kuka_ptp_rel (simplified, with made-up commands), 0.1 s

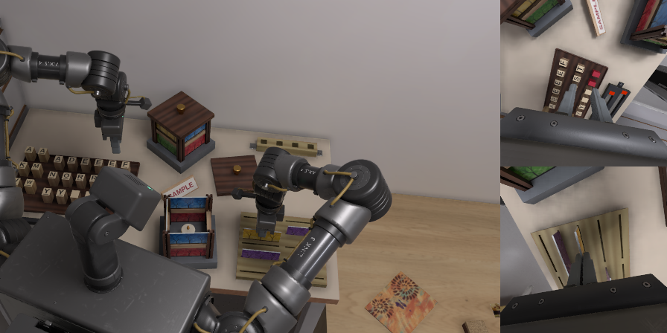R joints 117 24 -123 115 -60 13 -110, 481 -190 65, 0 0 -100, 96 29 0, 2. L joints 132 31 -120 110 -72 31 100, 490 249 200, 0 0 -100, -90 -43 0, 28. Torso joints 720. Base. Camera -323 -337 1266, 63 16 -76, 35 -93 10

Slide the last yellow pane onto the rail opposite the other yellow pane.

R: PTP_REL {A1 1.24, A2 -0.18, A3 1.28, A4 0.33, A5 -0.88, A6 1.51, A7 4.05}
R: GRIP(0.0)
L: PTP_REL {A1 -0.04, A2 -0.08, A3 -0.02, A4 -0.13, A5 0.00, A6 0.03, A7 -0.06}
